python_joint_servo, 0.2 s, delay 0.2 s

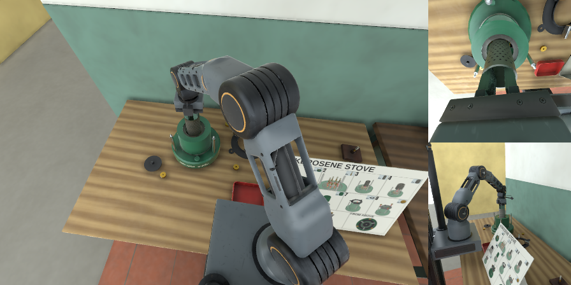R joints -40 39 85 0 56 35, 462 337 242, 0 0 -100, 10 -100 0, 19. Torso joints 587. Base. Head 9 58. Camera 8 178 820, 52 8 -85, 16 -99 0
arm.servo_j([-0.698, 0.688, 1.483, -0.003, 0.974, 0.603])
arm.gripper.move(0.019)
torso.move(0.587)
base.move(0.000, 0.000, 0.000)
head.move(0.160, 1.019)

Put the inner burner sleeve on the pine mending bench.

arm.servo_j([-0.697, 0.619, 1.432, -0.003, 1.097, 0.602])
arm.gripper.move(0.023)
